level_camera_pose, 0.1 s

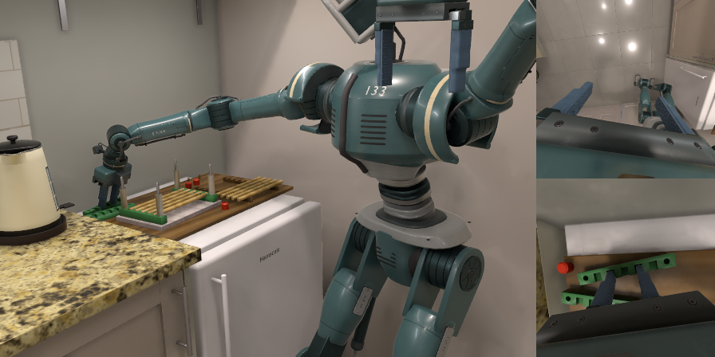R -491 495 1585, -30 94 16, 45 0 89, 37. L 192 81 741, 0 100 0, -56 0 83, 110. Base. Camera 535, -1 27 96, 100 4 0
R377624646470594516545500589037 L548520435500600500444500583110 B500500500

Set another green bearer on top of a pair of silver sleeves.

R377624646470594515545500589028
